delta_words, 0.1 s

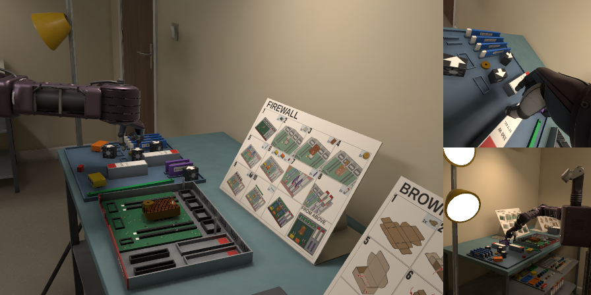R -264 469 1265, -1 100 -1, 70 1 72, 24, tips 13 14 104, 13 64 105, 5 36 62, -8 33 55, -18 32 50. Base. Camera 554, 1 34 94, 100 -4 0

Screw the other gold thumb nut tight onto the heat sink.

R left 11 down 2 away 52 ccw 4t500500500i500500500m500500500r500500500l500500500
